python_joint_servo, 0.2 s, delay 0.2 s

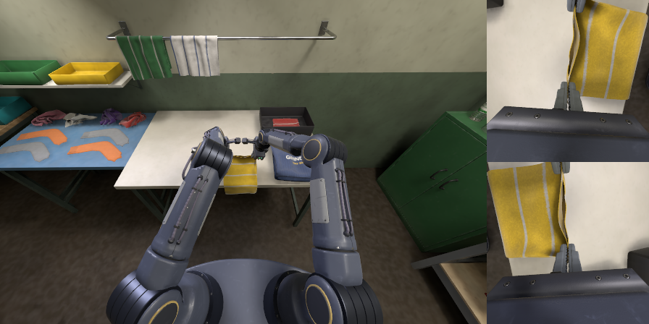R joints -4 69 8 56 -23 38 -75, 704 -57 912, 34 24 -91, 94 1 35, 3. L joints -28 77 -52 58 57 45 -114, 702 78 914, 34 -21 -92, -94 -1 -35, 3. Torso joints 593. Base. Head 0 49. Camera 53 0 1604, 66 0 -75, 0 -100 0
right.servo_j([-0.075, 1.202, 0.132, 0.982, -0.408, 0.660, -1.302])
right.gripper.move(0.003)
left.servo_j([-0.487, 1.345, -0.901, 1.016, 0.989, 0.793, -1.991])
left.gripper.move(0.003)
torso.move(0.593)
base.move(0.000, 0.000, 0.000)
head.move(-0.001, 0.851)

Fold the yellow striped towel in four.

right.servo_j([-0.063, 1.352, 0.151, 0.741, -0.411, 0.688, -1.365])
right.gripper.move(0.004)
left.servo_j([-0.386, 1.458, -0.908, 0.789, 0.995, 0.783, -1.930])
left.gripper.move(0.004)
head.move(0.001, 0.851)
